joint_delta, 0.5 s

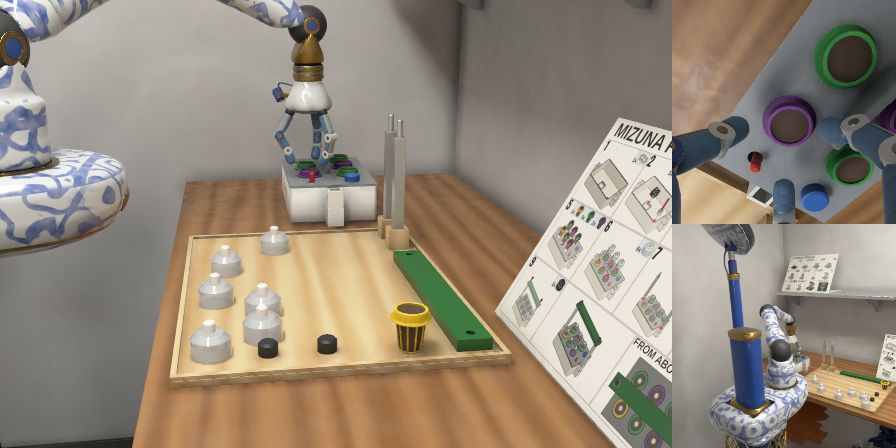R joints -57 61 -46 72 45 64 0, 550 310 121, 1 1 -100, 99 12 1, 59, tips 0 -37 146, 32 19 147, -32 18 146. Torso joints 586. Base. Camera 388 -1112 394, 14 95 -28, 99 -15 0

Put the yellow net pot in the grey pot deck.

R553410477626476479368501t500500500i500500500m500500500 T499 B500500500
